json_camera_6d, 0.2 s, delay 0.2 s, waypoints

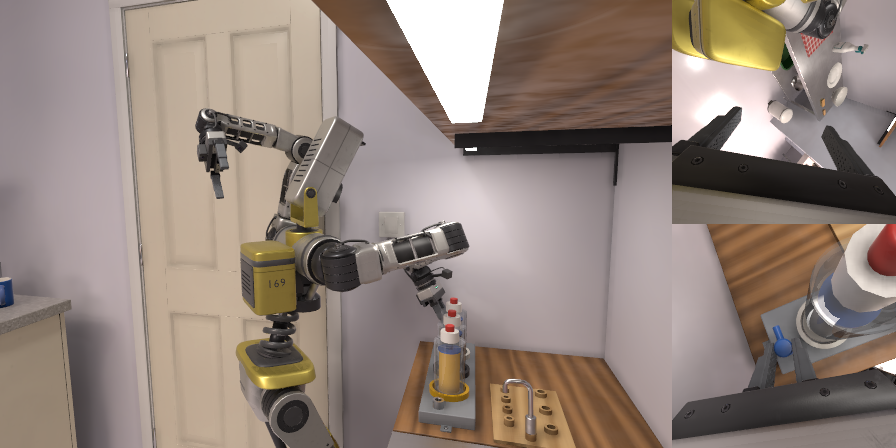R 345 302 1398, 46 88 -12, -46 12 -88, 22. L -295 -113 1159, 30 83 -48, 30 -56 -78, 110. Base. Camera 586, -2 -99 -12
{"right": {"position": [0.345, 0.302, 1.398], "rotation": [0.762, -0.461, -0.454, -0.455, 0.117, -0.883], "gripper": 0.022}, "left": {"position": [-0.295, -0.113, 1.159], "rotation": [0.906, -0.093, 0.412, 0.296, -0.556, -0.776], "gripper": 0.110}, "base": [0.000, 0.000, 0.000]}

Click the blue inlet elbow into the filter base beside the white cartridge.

{"right": {"position": [0.344, 0.310, 1.399], "rotation": [0.760, -0.463, -0.456, -0.454, 0.123, -0.882], "gripper": 0.012}, "left": {"position": [-0.295, -0.113, 1.159], "rotation": [0.906, -0.093, 0.412, 0.296, -0.556, -0.776], "gripper": 0.110}, "base": [0.000, 0.000, 0.000]}
